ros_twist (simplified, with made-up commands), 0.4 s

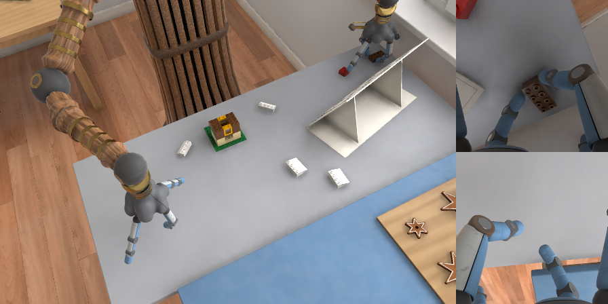R 718 -416 124, 0 0 -100, 79 61 0, 41, tips 0 -31 179, 144 0 159, 0 30 178, -146 0 158. L 363 660 25, 0 0 -100, -98 -21 0, 39, tips 0 29 179, 146 0 158, 0 -30 179, -146 0 157. Base. Camera 1342 -357 1197, -56 18 -81, 42 90 -9

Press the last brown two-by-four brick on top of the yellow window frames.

right_twist: {linear: {x: 0.000, y: 0.000, z: 0.000}, angular: {x: 0.00, y: 0.00, z: 0.00}}
right_gripper: {position: 0.041}
right_thumb: {thumb_x: 0.000, thumb_y: 0.000, thumb_z: 0.000}
right_index: {index_x: 0.000, index_y: 0.000, index_z: 0.000}
right_middle: {middle_x: 0.000, middle_y: 0.000, middle_z: 0.000}
right_ring: {ring_x: 0.000, ring_y: 0.000, ring_z: 0.000}
left_twist: {linear: {x: 0.000, y: 0.000, z: 0.000}, angular: {x: 0.00, y: 0.00, z: 0.00}}
left_gripper: {position: 0.015}
left_thumb: {thumb_x: 0.000, thumb_y: -0.018, thumb_z: 0.000}
left_index: {index_x: 0.000, index_y: 0.000, index_z: 0.000}
left_middle: {middle_x: 0.000, middle_y: 0.014, middle_z: 0.000}
left_ring: {ring_x: 0.000, ring_y: 0.000, ring_z: 0.000}
cmd_vel: {linear: {x: 0.000, y: 0.000}, angular: {z: 0.000}}
